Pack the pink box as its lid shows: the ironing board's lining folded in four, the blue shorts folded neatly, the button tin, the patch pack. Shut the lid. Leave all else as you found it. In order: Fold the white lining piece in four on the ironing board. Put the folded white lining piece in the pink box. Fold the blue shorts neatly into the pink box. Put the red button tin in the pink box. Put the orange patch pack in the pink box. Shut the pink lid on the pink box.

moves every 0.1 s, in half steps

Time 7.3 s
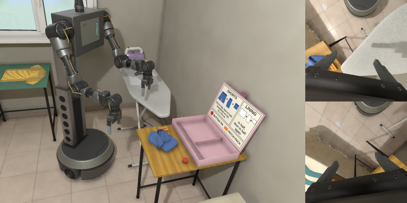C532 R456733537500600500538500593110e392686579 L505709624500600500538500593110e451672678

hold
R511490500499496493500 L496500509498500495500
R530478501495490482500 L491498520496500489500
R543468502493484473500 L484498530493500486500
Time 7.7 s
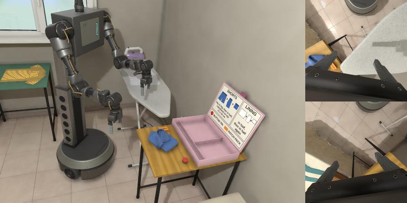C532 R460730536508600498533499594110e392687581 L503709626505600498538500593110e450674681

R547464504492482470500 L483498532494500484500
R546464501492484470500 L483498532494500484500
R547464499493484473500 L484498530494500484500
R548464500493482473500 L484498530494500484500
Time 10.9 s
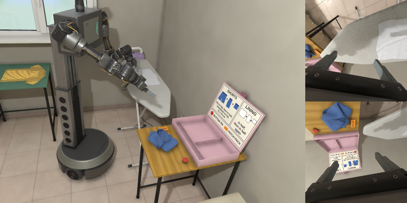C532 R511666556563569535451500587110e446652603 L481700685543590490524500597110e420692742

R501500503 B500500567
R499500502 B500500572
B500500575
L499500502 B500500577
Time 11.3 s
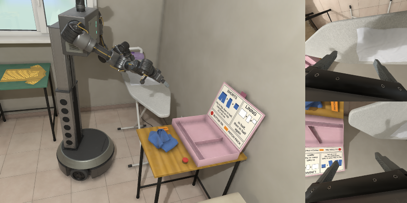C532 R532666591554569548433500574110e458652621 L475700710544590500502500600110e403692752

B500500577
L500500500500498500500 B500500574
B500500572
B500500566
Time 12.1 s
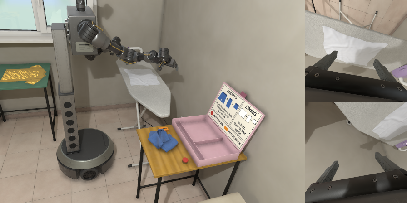C532 R548666655533569564411500546110e469652659 L453700746541590515465500594110e370692760

B500500516
R501500494 L502500496500502500500
hold
hold
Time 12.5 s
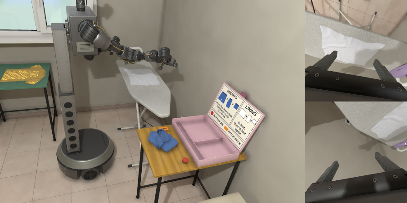C532 R549666658532569565410500544110e469652662 L452700747541590516465500593110e367692759

hold
hold
hold
B507500503
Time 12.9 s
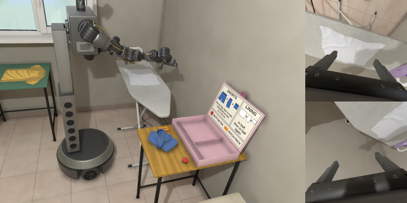C532 R549666658532569565410500544110e469652662 L452700747541590516465500593110e367692759

B521500510
B536501517
B547501522
B551501523
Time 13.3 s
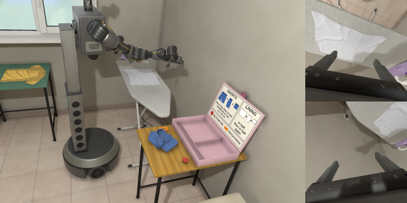C532 R565666674529569566408500540110e482652672 L463700758540590518460500591110e376692765

B550501523
B542501520
B528500513
hold
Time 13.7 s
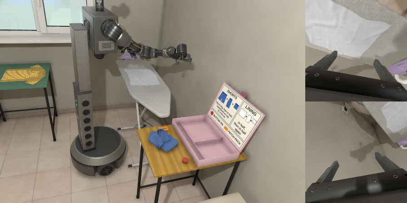C532 R580667691525570567406500535110e499652685 L474701769539590519455500589110e387692772

hold
hold
hold
hold
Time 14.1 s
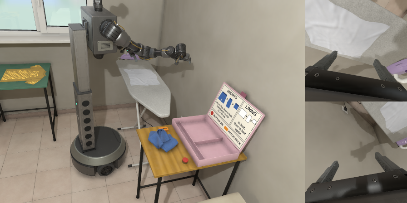C532 R578666689525569568406500535110e499652686 L472700768539590520455500589110e387692772

hold
hold
Re499514488
Re497524477
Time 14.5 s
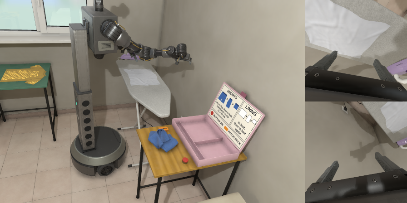C532 R578666690525569568406500535110e499653685 L472700769539590520455500589110e387692772

Re498526475
Re500522476
R502502501e503520473
Re505516474
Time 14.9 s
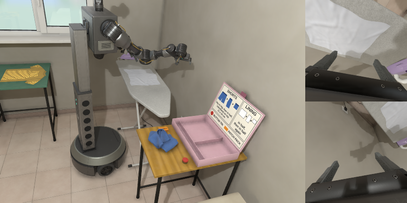C532 R578666690525569568406500535110e499658679 L473700769539590520455500589110e387692772

R498500499500500500491e507516470 L498500499500500500491
R486516507494498499500e492524479 L508506506502506501500
R469544521484494497482e467538490 L526518521505516502482
R457562531478490495500 L539528531506524505500
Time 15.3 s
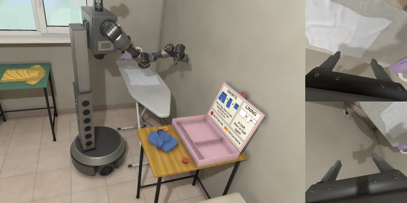C532 R574672693524574563405504532092e496664675 L476703771539590519462497592092e388692771

R453566536476490494491 L543530535506526505492
R454566534475490493500 L542530532506526505500
R453564531474490495491 L541528532507526503491
R453566531476490496500 L541528530507526503500
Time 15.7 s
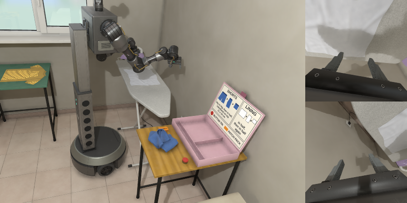C532 R564686700523584549404513523075e485674673 L485709778539591515481492598075e394694762

R453566531476490496491 L542530532507526503491
R455566532476490496500 L543530535507526503500
R455564532476490494497 L542528534508526506500
R463554527480490495500 L536524527507526508497
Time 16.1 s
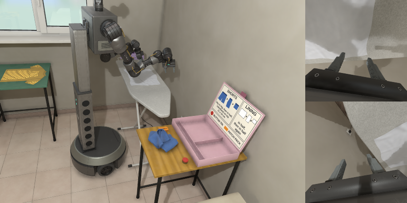C532 R555700707524591535403520513063e476682666 L494716785538592512501487599063e403693755

R473540521486490502500 L527516519506530507495
R482530516489490506500 L520512514505532509500
R486526516491488505495 L517512512504532511497
R486526516491488505500 L518512515503532512500
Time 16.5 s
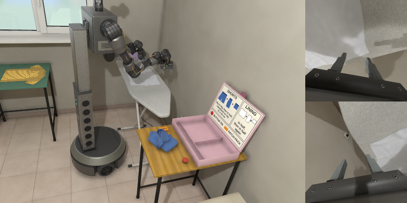C532 R551707710518594529402518504058e476683664 L498719788533594506525485596058e412690753

R484526517489490504497 L518514515503532512500
R484526517489490504500 L518512515504532511500
R484526517489490504500 L517512512504532511495
R484524515489490504500 L517512512504532511500
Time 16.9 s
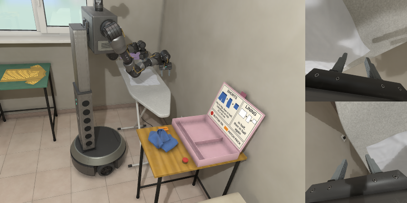C532 R547712714514596522401515495055e477682664 L502722791526596502548486587053e420687755

R484526515489490506495 L518512515504532511497
R486526516489490506500 L517512516504532511500
R485526518489490504500 L518512515503532512500
R484526517489488504500 L516512514503532512500
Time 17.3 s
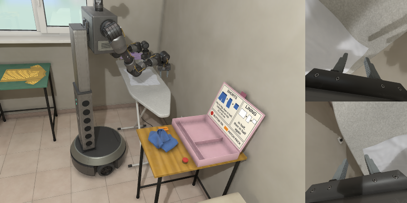C532 R544718718509598515401511487050e478681665 L506724794518598499568489572050e427683760

R484526515491490505495 L515510516504532511495
R484526515491490505500 L515510516504532511500
R484526515489490504497 L518510515504532511497
R486526516489490504500 L518512515504532511500
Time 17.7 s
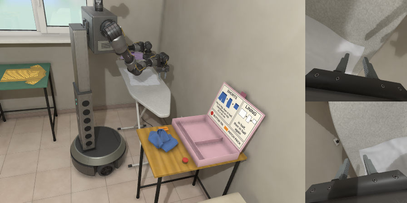C532 R541724721504600508403506478042e479679667 L509727797509600498584493553042e433678767

R486526516489490506500 L518512515504532511500
R484526515489490506500 L518512515503532512500
R484524515489490504500 L517510516504532511500
R489518510492492503500 L511506514503524508500
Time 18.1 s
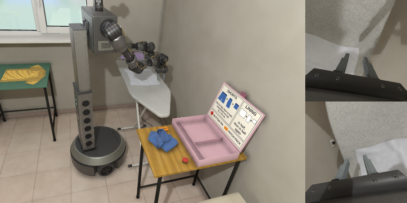C532 R538729724500600500404500471042e481677671 L513730801501600500595499532042e440670774

R493508506497496501497 L506502505501510503497
L503500499500502500500
hold
hold
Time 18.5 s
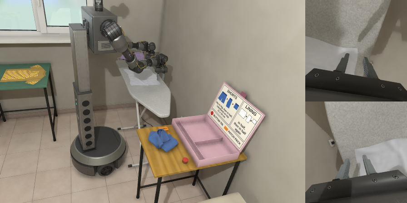C532 R538730724500600500405500470039e481676671 L514730801500600500596500530042e442668775

hold
hold
hold
hold
R494524493 L494524499
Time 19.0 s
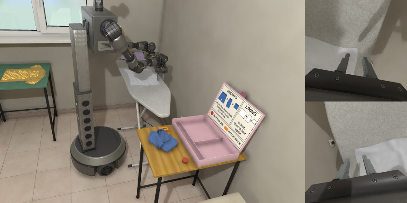C532 R538730725500600500405500470039e481676671 L514730801500600500595500530039e442669775

R491546491 L491546500500498500500
R493542492 L493540501
R496520498 L499520502
R498512499 L499512502
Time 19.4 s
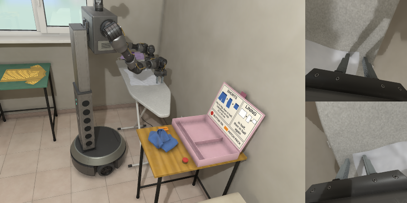C532 R536737723500600500405500470039e480678671 L512737801500600500595500531039e441669776

R500510500 L500510500
L500506500
hold
hold
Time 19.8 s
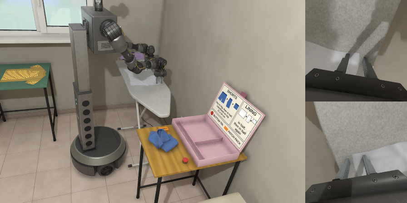C532 R536738723500600500405500470039e480678671 L512738801500600500595500531039e441668777

R500504500499498502461 L500504500500500500461
hold
R500504500500500500500
hold
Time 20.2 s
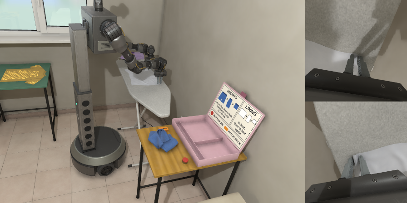C532 R536738723499600500405499469012e480677671 L512738801500600500595500531007e441668777

hold
hold
hold
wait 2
Le502492514
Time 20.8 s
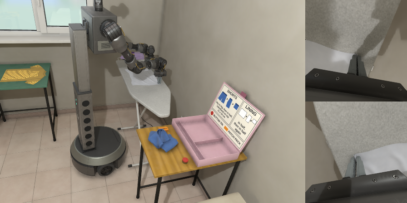C532 R536738723499600500405499470005e480677671 L512738801500600500595500531002e441668777

Le508482526
Le511476529
Le515470531
Le517466530
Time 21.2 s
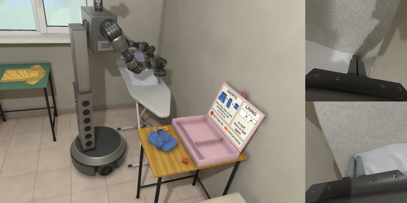C532 R536738723500600500405499470005e480677671 L512738801500600501595500530002e443664782

Le520464529
L503504499e522460525
Le524458520
Le526456514
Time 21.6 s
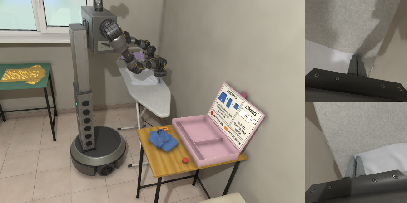C532 R536738723500600500405499470005e480678671 L512738801500600501595500530002e448655787

L500504500e527458508
R501496498501500498500 L496496500e515472511
R491476496503500497500 L486476496499500497500e480506524
R481458494504500495500 L476456494501500494500e456528533
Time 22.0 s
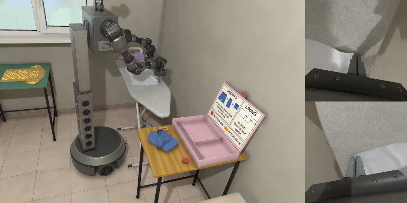C532 R535735723501600501405501470005e478679669 L511735800502600501595498531002e449651791

R472448494505500494500 L468448494501500492500e455528530
R472450494505500494500 L473446497504500491500e464510536
R473464492506500492500 L476458496505500489500e466486555
R476476491506500492500 L475472493502500490500e463472567
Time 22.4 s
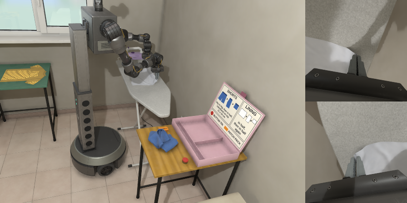C532 R529726722507600506405509470005e474684664 L505726799509599504595490530002e440654800

R476480491507500490500 L467482491501502492500e458478562
R468474492508498488500 L463476490503502488500e452490553
R454464490512498483500 L453464487504500482500e436496554
R445460486514498480500e485522427 L445458486506500476500e422494561
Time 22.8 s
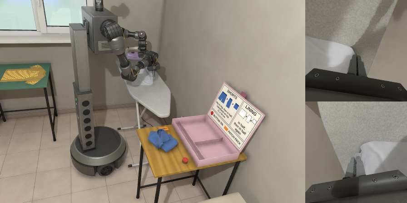C532 R521719720518598513407521470005e469688655 L497720797520598507593479530002e429651812

R438468483516498474500 L436466482508500473500e411492561
R436478482517498473500 L435476479510500469500e403500550
R433482483517498473500 L432480480508502468500e393512537
R431486482516496474500 L434484481508502468500e389518526
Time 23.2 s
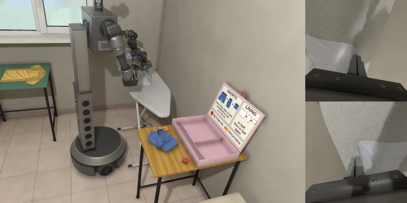C532 R507714716537590524414543473002e473690634 L483715793540591513586458527002e410651822

R432502485514496478500 L436500482508500473500
R436518486512496483500 L440514482507500479500
R442524487510496487500e616422496 L444520483506500481500
R445522486509496489500e600422530 L448520485504500482500e369530484
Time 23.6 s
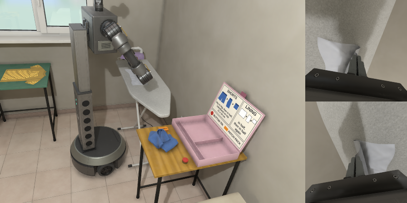C532 R494717713548581533421557475002e499675624 L470718789553583517579445525002e387656824

R445530486509496491500e581428559 L449524488503500484500e366540466
R444538488508494493500 L448530489504500486500e380538454
R447544487507496494500 L447536491505500489500e403530454
R454544486505496494500 L450536495505500489500e425524457
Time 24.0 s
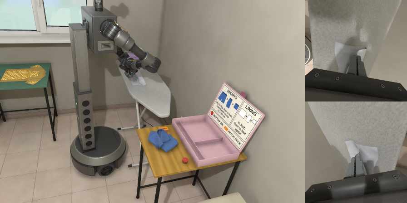C532 R483725710552576540426563477002e514659643 L459725786559579518575438524002e364663817

R462542487504496495500 L456536495506498492500e446520464
R471534491503498499500 L467532496504498495500e466516474
R475530493502498501500 L472530494
R473528492e480512528 L474528490
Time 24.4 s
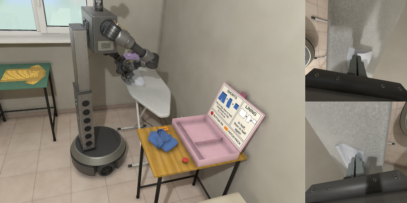C532 R476732708551574543427564476002e512657658 L451732785561577519573436523002e355666811

R484518497e485510518 L483518494
R492508499500500500500e492508503 L492508499
Re499500502
L502500501
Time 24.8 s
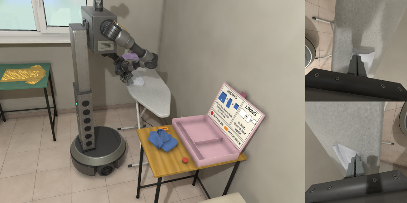C532 R474734708551574543427564476002e510658660 L449734785561577520573436523002e353667810

hold
hold
R500500500
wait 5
R496502498 L497502507
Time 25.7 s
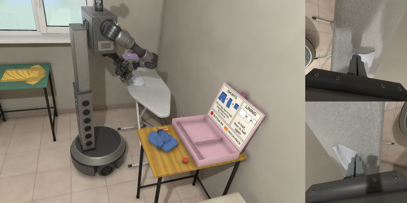C532 R474734708551574543427564476002e511658660 L450734785561577520573436523002e353667810

R493504497500500500520 L496504514500500500520
L497502512
L498500505
R500500500
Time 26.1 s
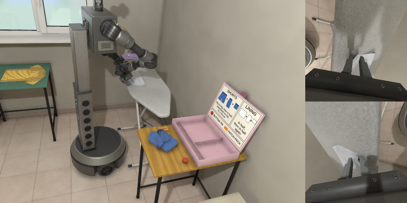C532 R473735707551574543427564476022e510658661 L449734787561577520573436523022e353665811

R498498499500500500503 L499498497500500500503
R492490494e497510488 L491490496
R483482490e493518477 L483482494500500500503
R479476488e492518479 L477478492
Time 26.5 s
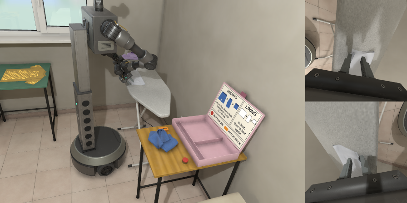C532 R471733706551574543427564476025e509660658 L447732786561577520573436524028e351664811

R480474486502500501509e496514480 L476474491499500502506
R489466480504498506500e510502469 L477466492496500509500
R498456475504494511506e526484461 L482456492494500517506
R504456476504494511500e529480460 L485456493494500517500
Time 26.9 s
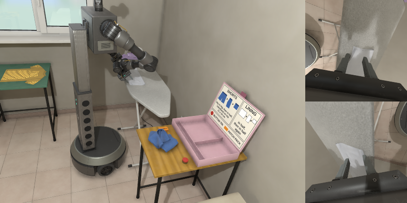C532 R468725702547576545425561476040e511660652 L442725784556581518577441525040e350659816

R505464480505496509500e521486463 L488464492495500515500
R501470483503496508500 L488470492495502515500e564440567
R499478488502496505500 L487478500497500512500e561446554
R500490496 L489492506e531470527
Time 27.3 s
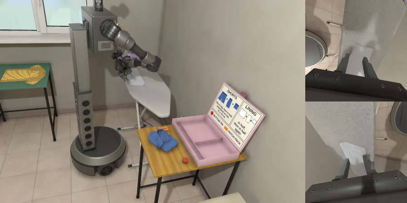C532 R469719699541577549422557475040e515657646 L440718784549586515582449526040e360648827

hold
hold
L498500499
hold
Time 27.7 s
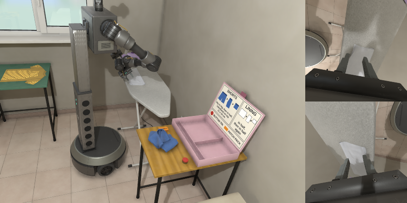C532 R469718699541577549422557475040e515657646 L439718784548587515582450527040e362647828

hold
R503502499
hold
hold
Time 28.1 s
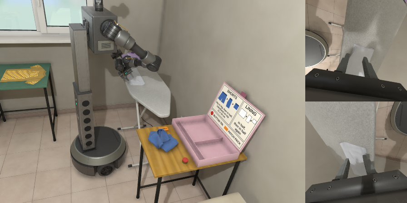C532 R469719699541577549422557475040e515657646 L440718784548587515583450527040e362647828

hold
B500500496
B500500486
B500500471
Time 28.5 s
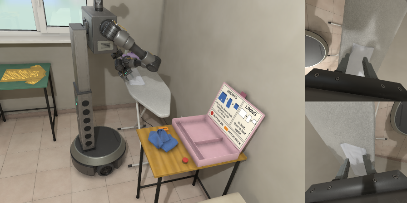C532 R470718697542577548421557477040e515657644 L442718783548587514583450524040e364647828

L503498499 B500500457
R502500496 L503498497 B500500446
B500500437
B500500431
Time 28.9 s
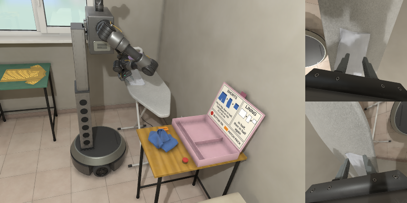C532 R471719683550577540419557491040e508657626 L459718773550587505586450510040e388647832

R498500499500502500500 B499500428
B499500429
B500500430
B500500436
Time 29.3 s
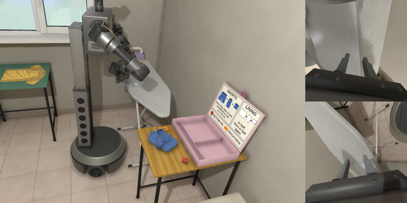C532 R470719667558577528419557509040e492657602 L477718757550587495586450491040e421647830

B499500445
B499500455
R499498502 B500500468
B500500482
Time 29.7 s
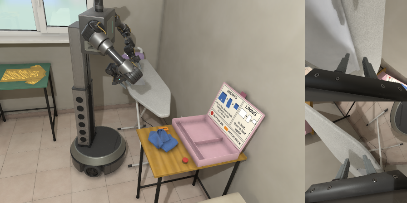C532 R467718658560577520420557519040e480657589 L486718746549587489584450480040e442647824

L499500502
R501500503500498500500
L499500502
R500500500
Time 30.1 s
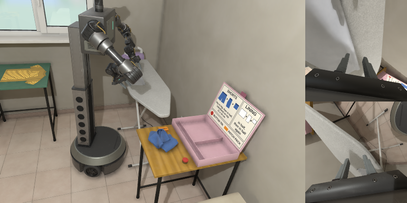C532 R468718658560577521420557519040e480657589 L486718746548587488584450480040e443647824

hold
hold
L500500500
hold
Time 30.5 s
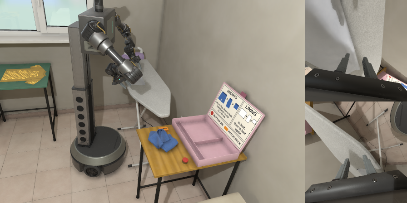C532 R468718658560577521420557519040e480657589 L486718746548587488584450480040e442647824

hold
R502502514504504506500 L500502485502506505500
R503504528509510513500 L503504475507514508500
R507504532510512516500 L512504479513516510500
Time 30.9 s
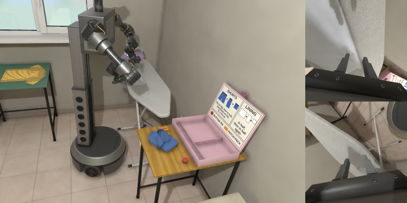C532 R468719662557580521418552524040e478659587 L486719743545589488584454473040e452647821

R509504539514514517500 L514510480516518514500
R508506550517516521500 L518508480520520514500e648480402
R507504558520518524500 L516510479524524515500e635472397
R507502556520518524500 L517508477523524517500e613466402
